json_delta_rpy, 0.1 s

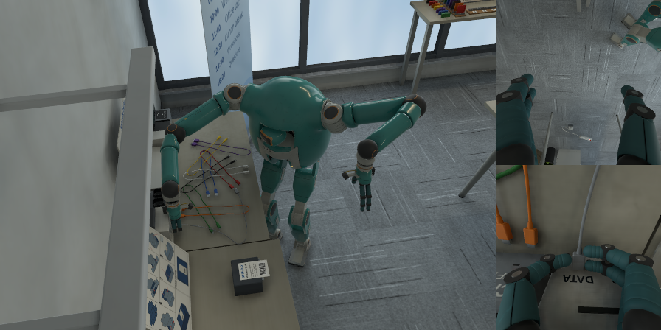R 602 -297 781, 2 -4 -100, 80 60 -1, 16, tips 0 -18 130, 12 14 130, -12 16 130. L 332 422 995, 1 1 -100, -86 -51 -1, 126, tips 0 75 145, 12 -74 147, -12 -74 147. Base. Camera 1585 555 2312, -65 -32 -69, -40 92 -5

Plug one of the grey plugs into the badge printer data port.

{"right": {"position": {"x": 0.0, "y": 0.9, "z": 0.9}, "grip": 0.20}}
